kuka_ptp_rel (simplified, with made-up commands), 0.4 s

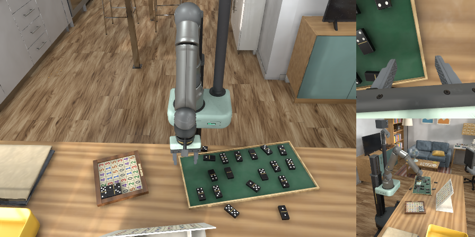R joints -1 18 0 119 0 43 -6, 465 1 72, 0 -1 -100, 12 -99 1, 67. Torso joints 410. Base. Camera 1161 41 912, -75 -7 -66, -7 100 -3

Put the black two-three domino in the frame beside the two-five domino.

PTP_REL {A1 -15.67, A2 -2.52, A3 -3.52, A4 3.90, A5 1.67, A6 -1.28, A7 47.89}
